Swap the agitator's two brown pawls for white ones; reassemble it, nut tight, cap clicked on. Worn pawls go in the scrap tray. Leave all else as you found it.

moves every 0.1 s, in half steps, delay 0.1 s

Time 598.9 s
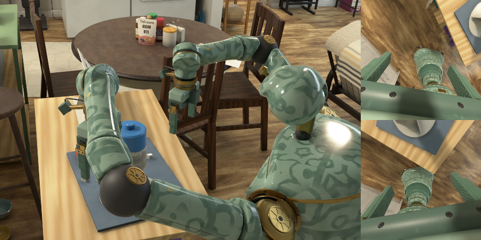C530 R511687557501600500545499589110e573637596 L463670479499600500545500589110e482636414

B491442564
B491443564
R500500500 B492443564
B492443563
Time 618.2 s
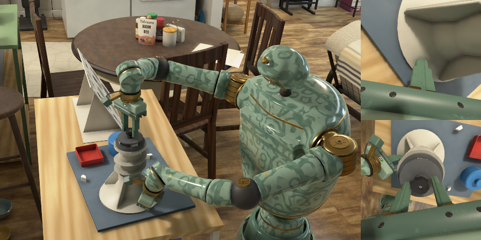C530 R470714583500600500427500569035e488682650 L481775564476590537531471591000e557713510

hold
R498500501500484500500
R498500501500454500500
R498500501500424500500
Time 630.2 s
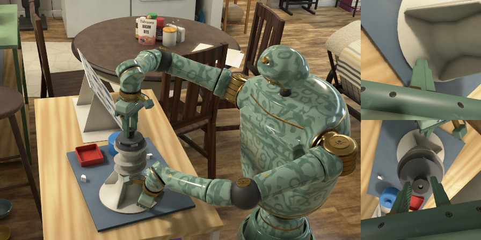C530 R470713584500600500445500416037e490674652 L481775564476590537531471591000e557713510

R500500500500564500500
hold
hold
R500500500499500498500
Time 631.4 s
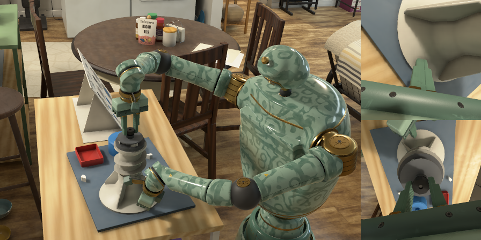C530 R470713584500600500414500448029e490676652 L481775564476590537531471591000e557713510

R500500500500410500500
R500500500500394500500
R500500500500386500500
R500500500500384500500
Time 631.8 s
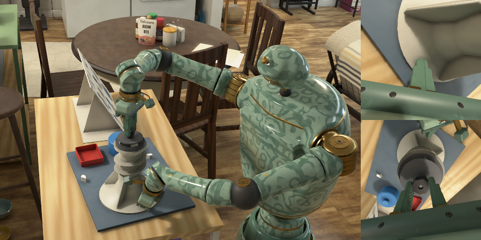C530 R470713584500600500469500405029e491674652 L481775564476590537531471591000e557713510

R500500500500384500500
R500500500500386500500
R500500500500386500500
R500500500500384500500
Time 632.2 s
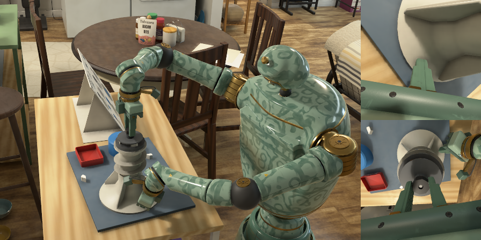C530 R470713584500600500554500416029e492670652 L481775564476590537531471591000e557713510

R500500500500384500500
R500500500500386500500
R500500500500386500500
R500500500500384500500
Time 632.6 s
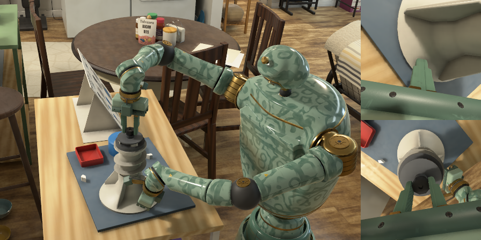C530 R470713584500600500599500489029e493668652 L481775564476590537531471591000e557713510

R500500500500384500500
R500500500500386500500
R500500500500386500500
R500500500500386500500
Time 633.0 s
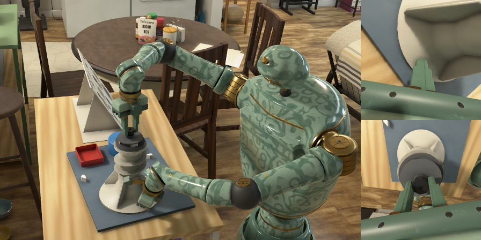C530 R470713584500600500572500570029e493666652 L481775564476590537531471591000e557713510

R500500500500384500500
R500500500500384500500
R500500500500384500500
R500500500500394500500
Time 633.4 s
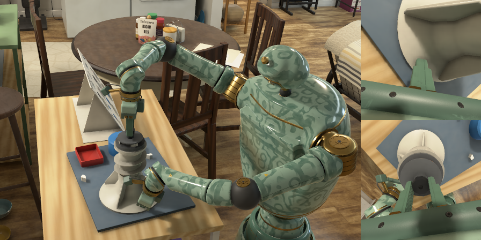C530 R470713584500600500491500600029e494664652 L481775564476590537531471591000e557713510

R500500500500436500500
R500500500500478500500
R500500500500496500500
hold
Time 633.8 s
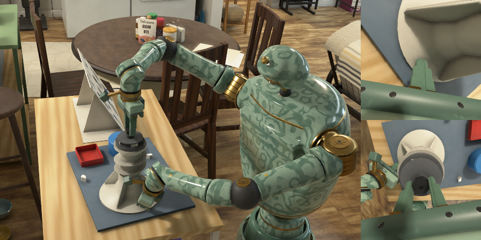C530 R470713584500600500453500588029e495663652 L481775564476590537531471591000e557713510

R499500498500502500510
R499500498500518500508
R500500500500538500500
R498500501500572500500
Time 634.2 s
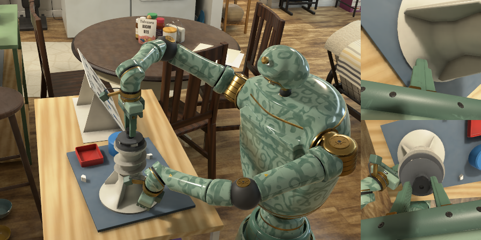C530 R470713583500600500462500592037e495663652 L481775564476590537531471591000e557713510

R498500501500602500500
R500502500500614500500
R500502500500614500500
R498500501500614500500
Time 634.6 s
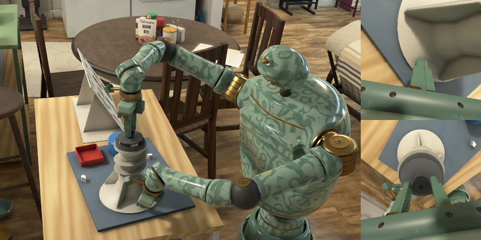C530 R470713583500600501536499593037e494664652 L481775564476590537531471591000e557713510

R498498501500616500500
R501500502500616500500
R500500500500616500500
R500500500500616500500
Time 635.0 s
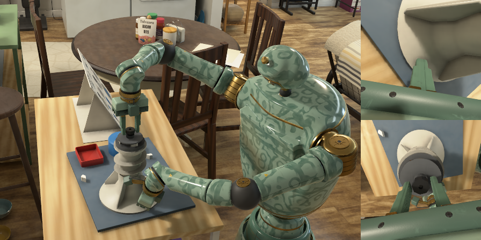C530 R470713584500600501595500531037e493666652 L481775564476590537531471591000e557713510

R500500500500616500500
R498500501501614502500
R498500501500614500500
R500502500500616500500
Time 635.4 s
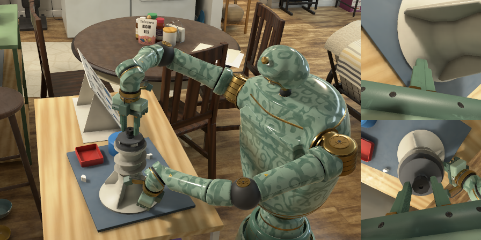C530 R470713584500600501584500445037e492668652 L481775564476590537531471591000e557713510

R500500500500616500500
R500500500500614500500
R498500501500616500500
R498502501500616500500
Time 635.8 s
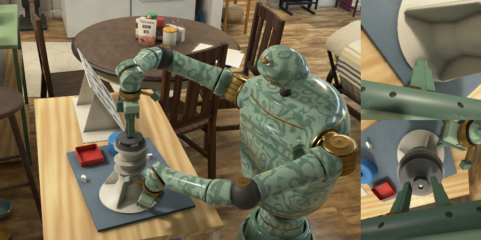C530 R470713583500600500511500401037e491671652 L481775564476590537531471591000e557713510

R500500500500616500500
R500500500500616500500
R501500502500614500500
R501502502502614499500
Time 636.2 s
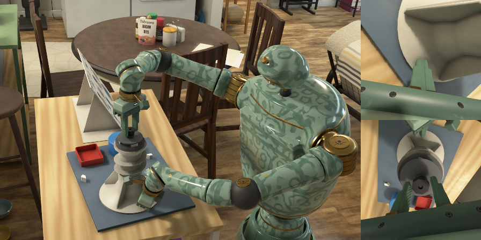C530 R470713583500600500429500429037e490675652 L481775564476590537531471591000e557713510

R498500501500616500500
R497500499500616500500
R500500500500608500500
R500500500500566500500
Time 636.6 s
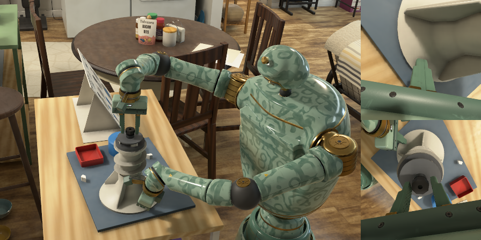C530 R470713584500600500400500510037e489678651 L481775564476590537531471591000e557713510

R500500500500522500500
hold
hold
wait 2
R498500501500500500489
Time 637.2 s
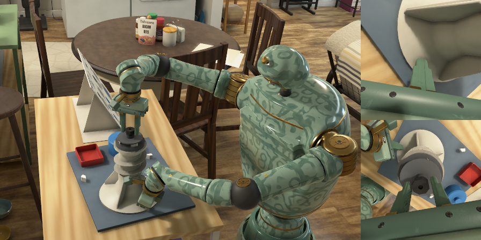C530 R470713583500600500404500529037e489679651 L481775564476590537531471591000e557713510

hold
hold
R498500501
R498500501500482500500
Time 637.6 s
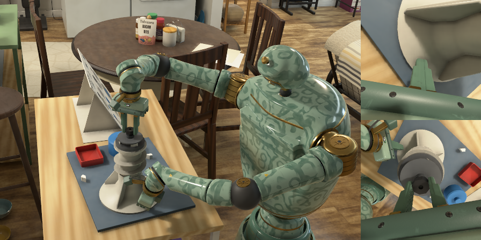C530 R470713583500600500404500529029e489679651 L481775564476590537531471591000e557713510

R498500501500452500500
R498500501500424500500
R498500501500402500500
R498500501500390500500
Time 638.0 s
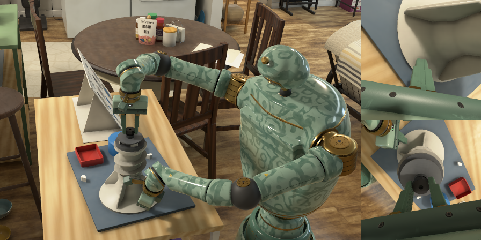C530 R470713583500600500401500486029e489678651 L481775564476590537531471591000e557713510

R498500501500388500500
R498500501500388500500
R498500501500386500500
R498500501500386500500
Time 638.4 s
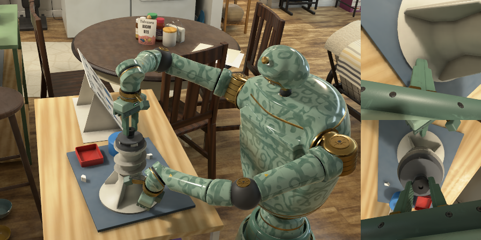C530 R470713584500600500446500416029e490674652 L481775564476590537531471591000e557713510

R498500501500388500500
R500500500500388500500
R500500500501386502500
R500500500500386500500
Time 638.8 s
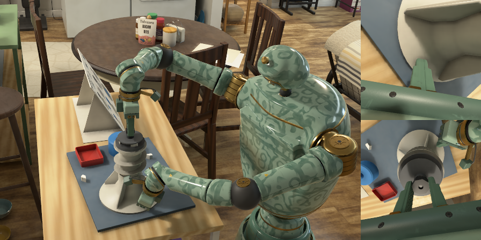C530 R470713584500600500530500405029e491671652 L481775564476590537531471591000e557713510

R500500500500388500500
R500500500500388500500
R500500500500386500500
R500500500500386500500
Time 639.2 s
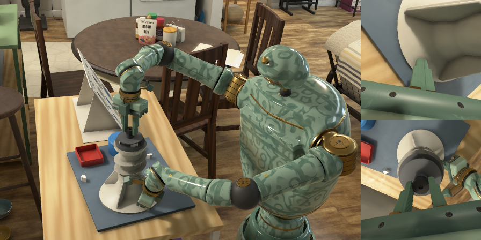C530 R470713584500600500592500461029e492668652 L481775564476590537531471591000e557713510

R500500500500388500500
R500500500500388500500
R500500500500386500500
R500500500500386500500
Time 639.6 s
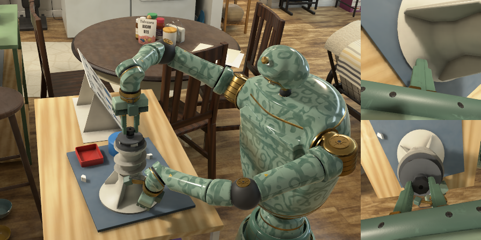C530 R470713584500600500589500545029e493666652 L481775564476590537531471591000e557713510

R500500500500388500500
R500500500500386500500
R500500500500386500500
R500500500500388500500
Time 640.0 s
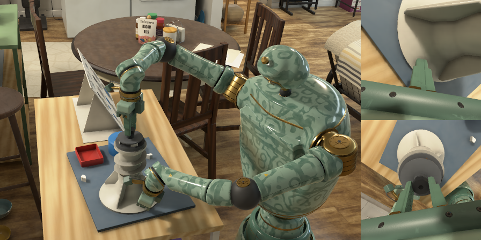C530 R470713584500600501523499597029e494664652 L481775564476590537531471591000e557713510

R500500500500388500500
R500500500500412500500
R500500500500458500500
hold
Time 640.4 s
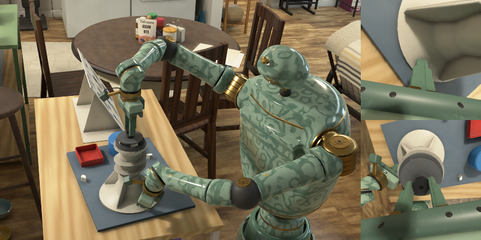C530 R470712584500600501454499589029e495663652 L481775564476590537531471591000e557713510

hold
R500500500500518500510
R500500500500540500508
R500500500500572500500
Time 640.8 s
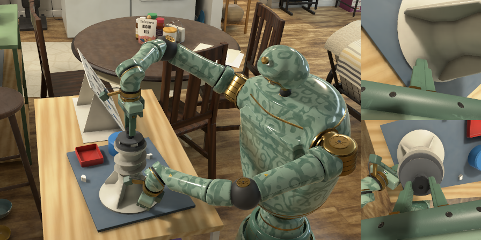C530 R470712584500600501461499592039e495663652 L481775564476590537531471591000e557713510

R500500500500602500500
R498500501500614500500
R498500501500616500500
R500502500498616501500
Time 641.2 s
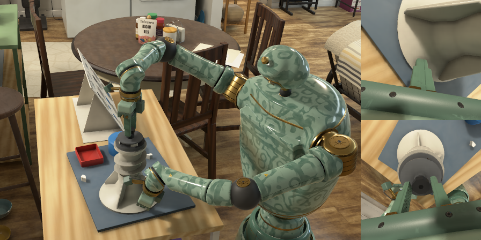C530 R470712584500600501536499593037e494664652 L481775564476590537531471591000e557713510

R500500500498614501500
R498500501500616500500
R498500501500616500500
R500500500500614500500
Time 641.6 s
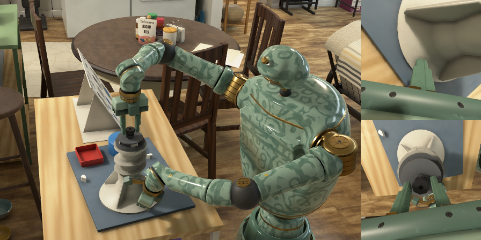C530 R470712584500600500595500531037e493666652 L481775564476590537531471591000e557713510

R500500500500616500500
R498500501500616500500
R500500500500616500500
R500502500500616500500
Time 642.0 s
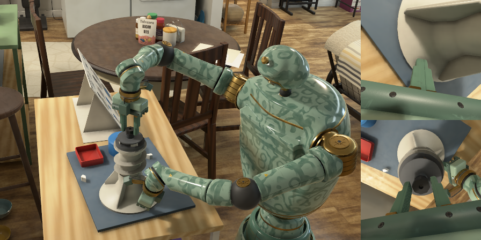C530 R470712584500600500584500445037e492668652 L481775564476590537531471590000e557713510

R500500500500616500500
R500500500500614500500
R498500501500616500500
R498500501500616500500
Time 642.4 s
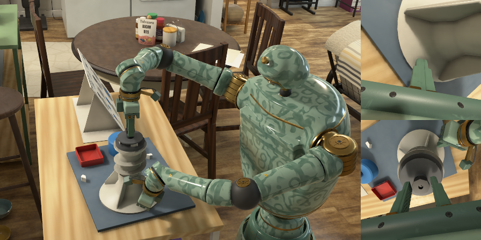C530 R470712584500600500510500401037e491671652 L481775564476590537531471591000e557713510

R500500500500614500500
R500500500500616500500
R500502500500616500500
R498502501500616500500
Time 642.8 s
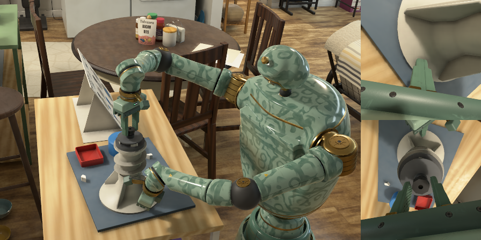C530 R470712583500600500429500430037e490674652 L481775564476590537531471591000e557713510

R498500501500614500500
R500500500500614500500
R500500500500608500500
R500500500500566500500
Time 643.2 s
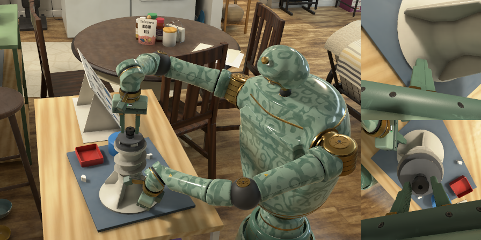C530 R470713583500600500400500510037e489678651 L481775564476590537531471591000e557713510

R500500500500522500500
hold
hold
R498500501500498500489
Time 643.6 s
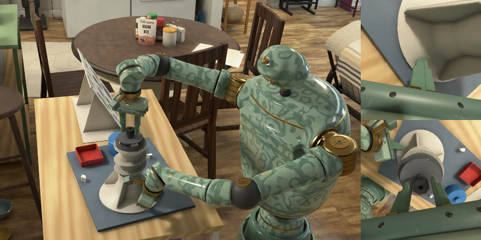C530 R470713583500600500404500529037e489679651 L481775564476590537531471591000e557713510

hold
R498500501500500500500
hold
R498500501500496500497
R498500501500470500497
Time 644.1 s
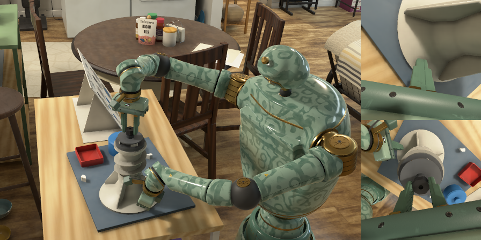C530 R470713583500600500404500529029e489679651 L481775564476590537531471591000e557713510

R498500501500440500497
R498500501500414500500
R498498501500398500500
R498498501502394499500
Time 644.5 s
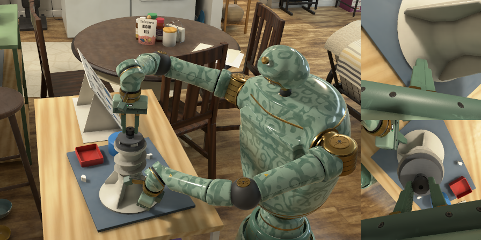C530 R470713584500600500401500487029e490677651 L481775564476590537531471591000e557713510

R498498501502394499497
R498498501500392500500
R498498501500390500500
R498498501500392500497
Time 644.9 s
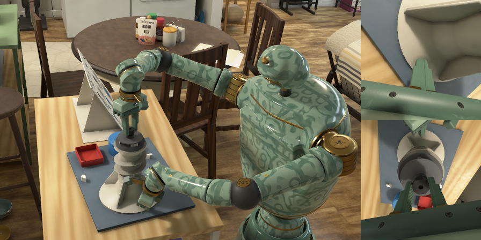C530 R470713584500600500442500419029e491674652 L481775564476590537531471590000e557713510

R498498501500392500497
R498498501500392500497
R500498500500392500497
R500498500500392500500
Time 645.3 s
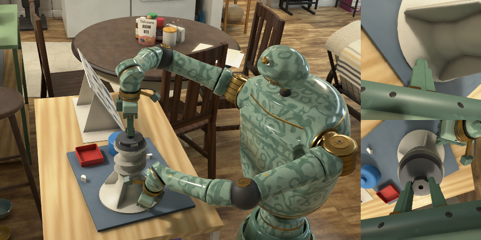C530 R470712584500600501521500402029e492671652 L481775564476590537531471590000e557713510

R500498500500390500497
R500496500500390500497
R500496500500392500497
R500496500500392500497
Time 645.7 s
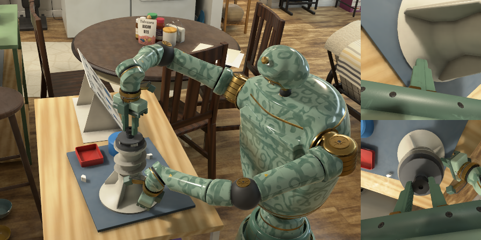C530 R470712584500600501587500450029e492668652 L481775564476590537531471590000e557713510

R500496500500392500497
R500496500500392500497
R500496500500392500497
R500496500500392500497
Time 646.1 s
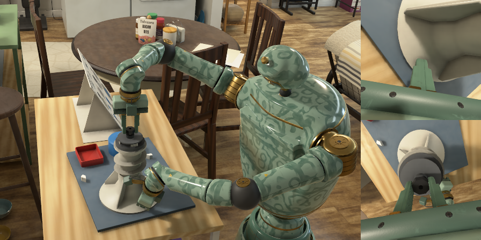C530 R470712584500600501595500530029e493666652 L481775564476590537531471590000e557713510

R500496500500390500497
R500496500500392500497
R500496500500400500497
R498500501502438499497
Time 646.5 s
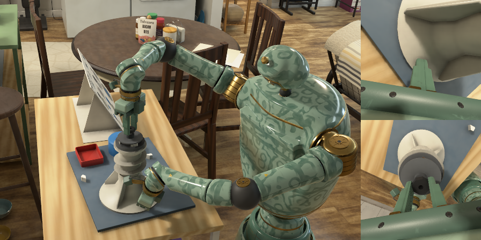C530 R470712584499600500542500591029e494664652 L481775564476590537531471590000e557713510

R498502501502480499500
hold
R500500500
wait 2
R500500500
hold
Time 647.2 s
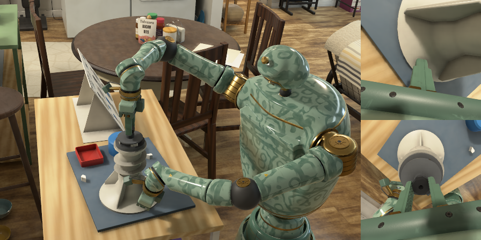C530 R470712584500600501515499599029e494663652 L481775564476590537531471590000e557713510

hold
R500464500500500500490
R500430506
R501424537500504500500
R500438573500508500500
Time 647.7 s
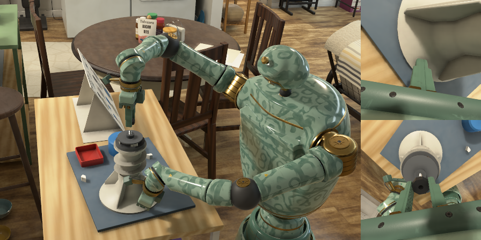C530 R470702585500600501516499599029e496659651 L481775564476590537531471590000e557713510

R500462605499512498500
R500488620499514498500
R500512624502514499500
R500530620502514499500e526548595
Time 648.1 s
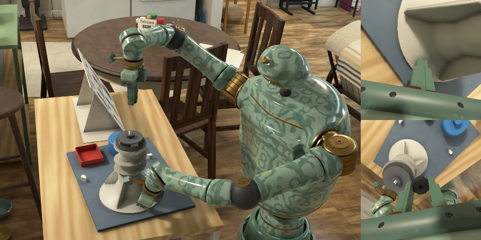C530 R470695608500600499525501597029e502658669 L481775564476590537531471590000e557713510

R500562599502514499500e518568582
R500594573502514499500e513578567
R501614542502514499500e507580548
R499622517502514499500e500568527
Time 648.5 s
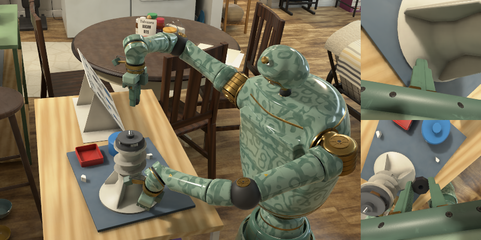C530 R470711628500600500535500594029e506672687 L481775564476590537531471591000e557713510

R499624504502514499500e502552520
R501624502500514500500e500542513
R501626502498514501500e501538508
R500624500498512501500
